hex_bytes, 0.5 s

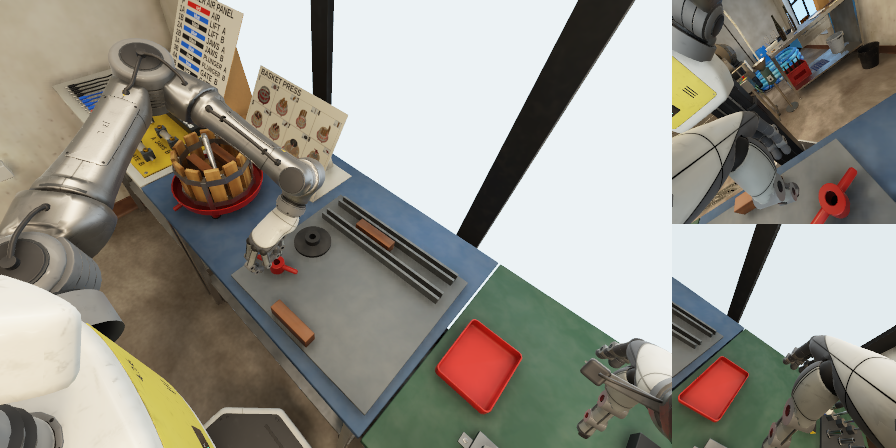R 378 477 111, 0 100 0, 71 0 70, 104, tips 9 -10 133, 25 112 135, 7 113 135, -11 113 131. L -143 658 435, -4 100 -5, 68 6 73, 43, tips 14 -21 134, 25 -80 136, 7 -81 135, -11 -43 71. Base. Camera 782, 3 77 64, 100 -3 0

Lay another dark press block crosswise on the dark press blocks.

7FB80080280080080000080080080080080080080080080080080080036B646A2A8757A682E93A800800800800800800800800800800800800800800800
